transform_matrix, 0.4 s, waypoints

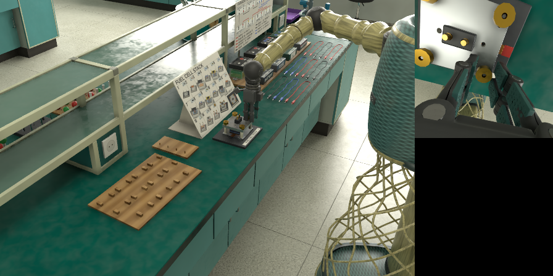R 634 -323 922, 0 0 -100, -41 -91 0, 29. Base. Camera 674 1484 1934, 8 -84 -53, -100 -9 0
matrix: 0.912 -0.410 0.002 0.634 -0.410 -0.912 -0.001 -0.323 0.002 0.000 -1.000 0.922; gripper: 0.029
base: 0.000 0.000 0.000

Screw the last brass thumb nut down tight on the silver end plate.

matrix: 0.975 -0.220 0.002 0.634 -0.220 -0.975 0.000 -0.323 0.002 -0.001 -1.000 0.923
